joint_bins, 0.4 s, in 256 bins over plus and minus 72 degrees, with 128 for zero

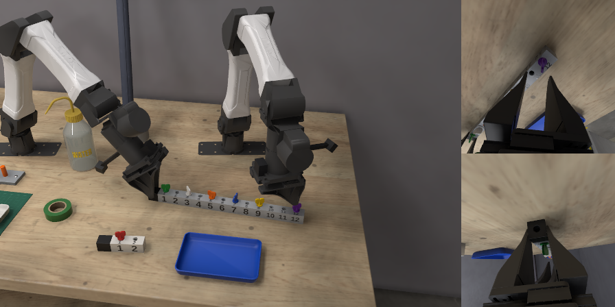R joints 58 21 109 14 80 -14, 278 94 20, 15 59 -79, -97 24 -1, 25. L joints -16 11 105 64 90 -91, 357 427 66, 1 0 -100, 97 25 1, 32. Camera 1117 256 710, -82 3 -57, 3 100 1

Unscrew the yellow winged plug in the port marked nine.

128 128 128 128 128 128 49 145 118 138 128 128 139 107
